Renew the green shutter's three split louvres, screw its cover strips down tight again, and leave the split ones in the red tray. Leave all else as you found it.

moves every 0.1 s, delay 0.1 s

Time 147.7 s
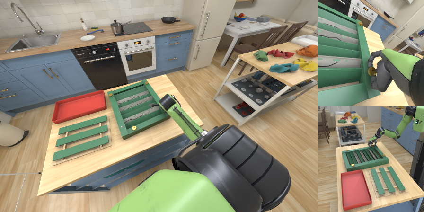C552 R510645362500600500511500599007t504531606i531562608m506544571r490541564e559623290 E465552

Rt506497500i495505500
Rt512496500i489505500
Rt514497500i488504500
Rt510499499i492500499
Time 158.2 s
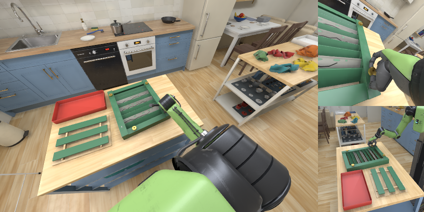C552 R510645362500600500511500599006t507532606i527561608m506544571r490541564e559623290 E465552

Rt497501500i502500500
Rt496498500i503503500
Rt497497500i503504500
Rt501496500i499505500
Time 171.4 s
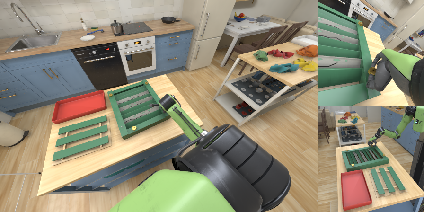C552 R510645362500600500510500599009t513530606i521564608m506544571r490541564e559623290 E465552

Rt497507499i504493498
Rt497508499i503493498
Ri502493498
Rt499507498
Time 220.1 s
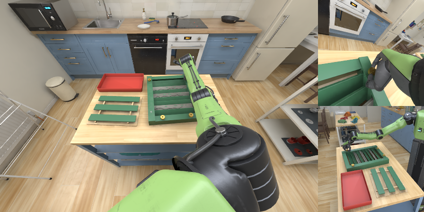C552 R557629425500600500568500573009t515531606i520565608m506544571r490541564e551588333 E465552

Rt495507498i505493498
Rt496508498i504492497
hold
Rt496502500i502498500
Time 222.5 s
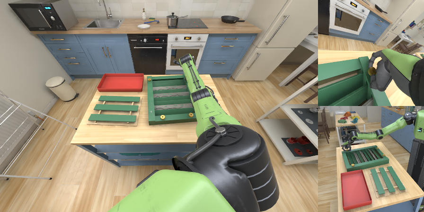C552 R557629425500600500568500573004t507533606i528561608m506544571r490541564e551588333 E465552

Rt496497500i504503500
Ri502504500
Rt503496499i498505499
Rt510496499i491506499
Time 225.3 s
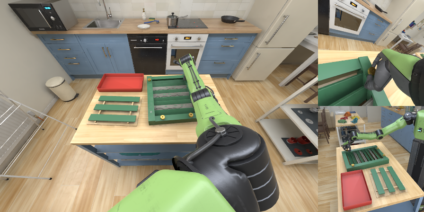C552 R557629425500600500568500573013t519528606i517567608m506544571r490541564e551588333 E465552

Rt498506499i501492499
Rt498505499
Rt497505499i501494498
Rt497505498i503494497
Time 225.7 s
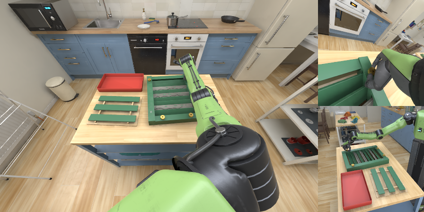C552 R557629425500600500568500573010t518530606i518565608m506544571r490541564e551588333 E465552

Rt495506498i504494497
Rt495506498i505493498
Rt495507498i505493498
Rt496508498i504492498
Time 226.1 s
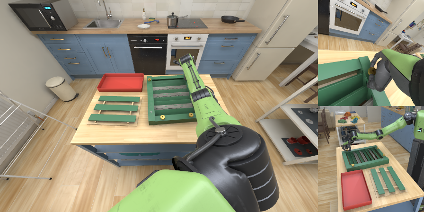C552 R557629425500600500568500573008t511531606i524563608m506544571r490541564e551588333 E465552

Rt497508499
Rt496502500i502498500
Rt496499500i502501500
Rt496497500i503503500
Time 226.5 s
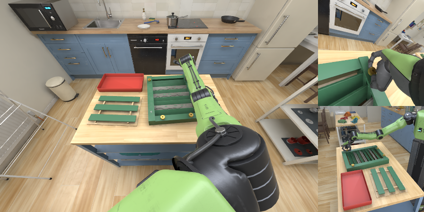C552 R557629425500600500568500573005t505533606i529561608m506544571r490541564e551588333 E465552

Rt499497500i502504500
Rt505496500i497505500
Rt511496500i490505500
Rt514497500i487504500
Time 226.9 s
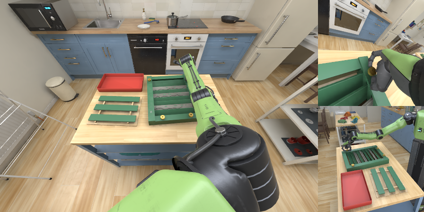C552 R557629425500600500568500573012t509529606i526567608m506544571r490541564e551588333 E465552

Ri491501500
Rt505502499i496497499
Rt502505499i500493499
Rt501507498i501492498
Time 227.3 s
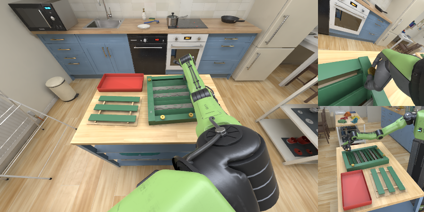C552 R557629425500600500568500573011t519529606i518566608m506544571r490541564e551588333 E465552

Rt499506499
Rt498505499i501494498
Rt496505498i502494498
Rt496505498i504494498
Rt495506498i505493498
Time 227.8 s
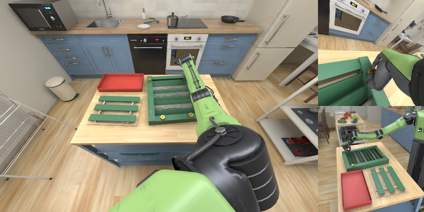C552 R557629425500600500568500573009t517531606i519565608m506544571r490541564e551588333 E465552

Rt495507499i505493498
Rt495507499i503493498
Rt496508498i502493498
Ri501493498
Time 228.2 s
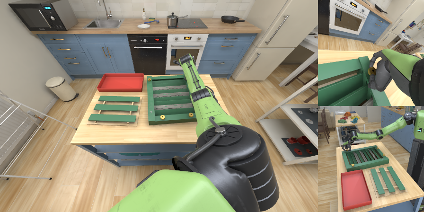C552 R557629425500600500568500573006t509532606i526562608m506544571r490541564e551588333 E465552

Rt497501500i503499500
Rt496497500i503503500
Ri503504500
Rt502496500i499505500
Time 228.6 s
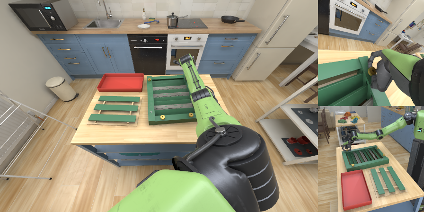C552 R557629425500600500568500573006t504532606i530563608m506544571r490541564e551588333 E465552

Rt509496500i493505500
Rt513496500i487505500
Rt513497500i489503500
Rt508501499i494499499
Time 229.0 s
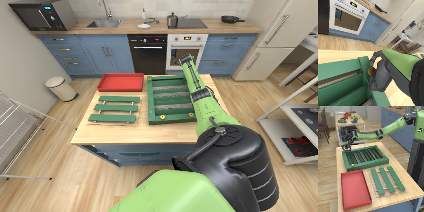C552 R557629425500600500568500573014t514527606i521569608m506544571r490541564e551588333 E465552

Rt503504499i499494499
Rt500507498i500491498
Rt499506499i501493499
Rt498505499
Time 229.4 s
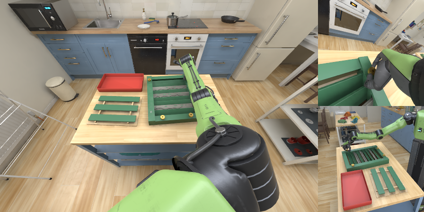C552 R557629425500600500568500573010t519530606i517565608m506544571r490541564e551588333 E465552

Rt497505499i502494498
Rt496505499i503494498
Rt495505498i504494498
Rt495506498i505493498
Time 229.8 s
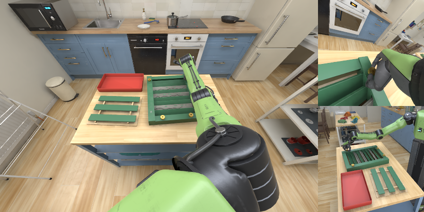C552 R557629425500600500568500573009t516531606i520565608m506544571r490541564e551588333 E465552

Rt495507498i504493498
Rt496508498i503492497
Ri501493498
Rt497502500i503498500
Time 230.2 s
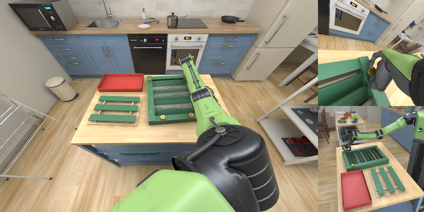C552 R557629425500600500568500573005t508533606i527562608m506544571r490541564e551588333 E465552

Rt496499500i503502500
Rt495497500i503503500
Rt499497500i500504500
Rt506496500i495505500
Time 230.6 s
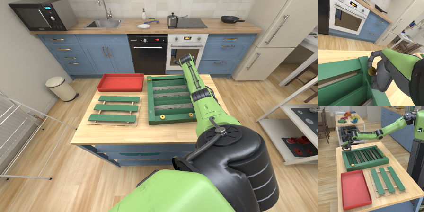C552 R557629425500600500568500573007t503532606i531563608m506544571r490541564e551588333 E465552

Rt512496500i489505500
Rt514497500i488504500
Rt510499500i492501500
Rt505502499i497496499
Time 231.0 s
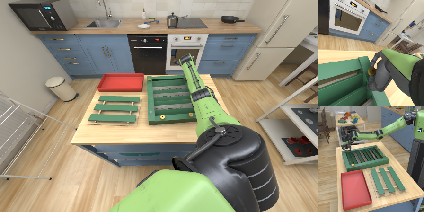C552 R557629425500600500568500573015t517527606i519569608m506544571r490541564e551588333 E465552

Rt501506498i500492498
Rt500507498i501492498
Rt498505499
Rt497505499
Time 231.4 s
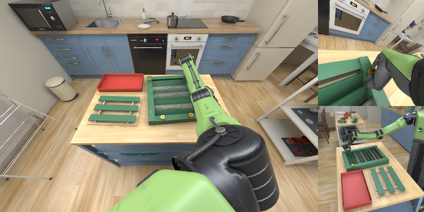C552 R557629425500600500568500573010t519530605i518565608m506544571r490541564e551588333 E465552

Rt496505499i502494498
Rt496505498i504494498
Rt495506498i505493498
Rt495507498i505493498
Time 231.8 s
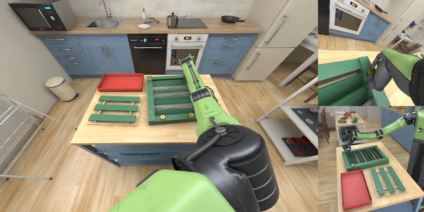C552 R557629425500600500568500573009t515531606i521565608m506544571r490541564e551588333 E465552

Rt495507499i504492498
Rt497508499
Ri501493498
Rt497500500i503500500
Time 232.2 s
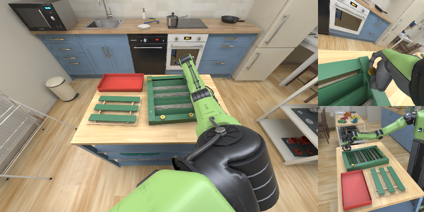C552 R557629425500600500568500573005t507533606i528561608m506544571r490541564e551588333 E465552

Rt496497500i504503500
Ri502504500
Rt503496500i497505500
Rt510496500i491506500
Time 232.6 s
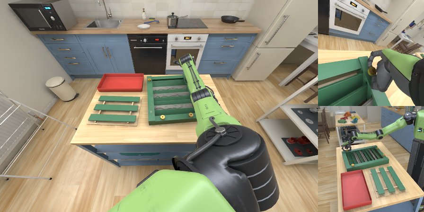C552 R557629425500600500568500573008t504531606i531564608m506544571r490541564e551588333 E465552

Rt514496500i487505500
Rt511498499i490502499
Rt506501499i495498499
Rt502505499i499493499
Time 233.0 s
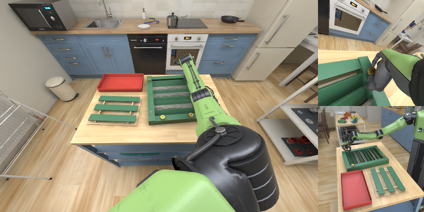C552 R557629425500600500568500573015t518527606i518569608m506544571r490541564e551588333 E465552

Rt501507499i501491499
Rt499506499
Rt498505499i501494498
Rt497505498i502494498
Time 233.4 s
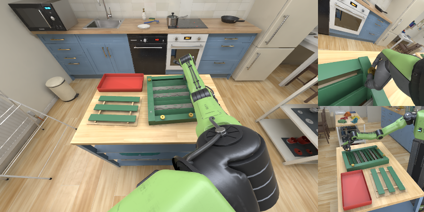C552 R557629425500600500568500573009t518530606i518565608m506544571r490541564e551588333 E465552

Rt496505498i503494498
Rt495506498i505494498
Rt495506498i505493497
Rt495507498i504493497
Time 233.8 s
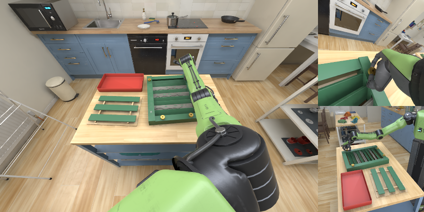C552 R557629425500600500568500573008t512531606i523564608m506544571r490541564e551588333 E465552

Rt496508499i502492498
Ri501493498
Rt497501500i503499500
Rt496498500i504502500
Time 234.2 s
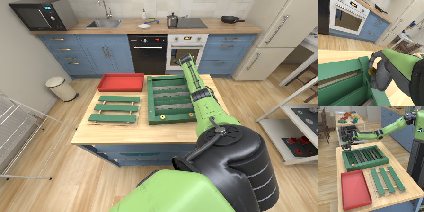C552 R557629425500600500568500573004t506534606i528561608m506544571r490541564e551588333 E465552

Rt496497500i503503500
Rt501497500i500504500
Rt507496500i493506500
Rt513496500i488505500
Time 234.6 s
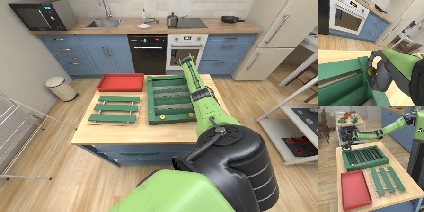C552 R557629425500600500568500573010t506530606i529566608m506544571r490541564e551588333 E465552

Rt513497500i488504500
Rt509500499i493499499
Rt504503499i498495499
Rt501506499i501492499
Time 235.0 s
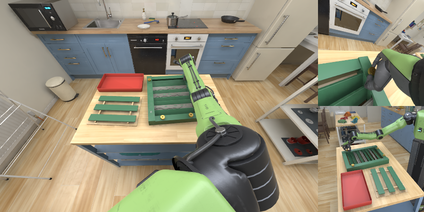C552 R557629425500600500568500573013t519528606i517567607m506544571r490541564e551588333 E465552

Rt498506499i501492499
hold
Rt497505498i501494498
Rt497505498i503494498
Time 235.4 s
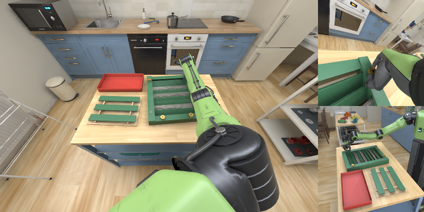C552 R557629425500600500568500573009t518530606i517565608m506544571r490541564e551588333 E465552

Rt495505498i504494498
Rt495506499i505493498
Rt495507498i505493497
Rt496508498i504492497
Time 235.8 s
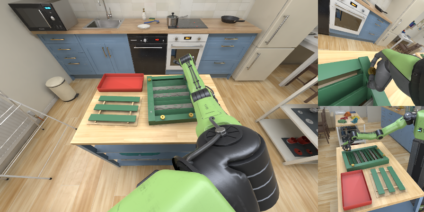C552 R557629425500600500568500573008t511531606i524563608m506544571r490541564e551588333 E465552

Rt497508498i502493498
Rt496502500i502498500
Rt496499500i502501500
Rt496497500i503503500
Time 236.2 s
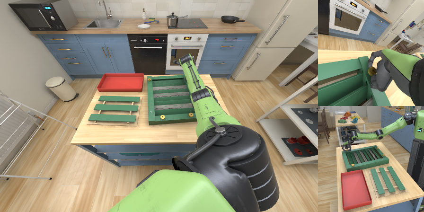C552 R557629425500600500568500573005t505533606i529561608m506544571r490541564e551588333 E465552

Rt499497500i502504500
Rt505496500i497505500
Rt511496500i490506500
Rt514497500i487504500
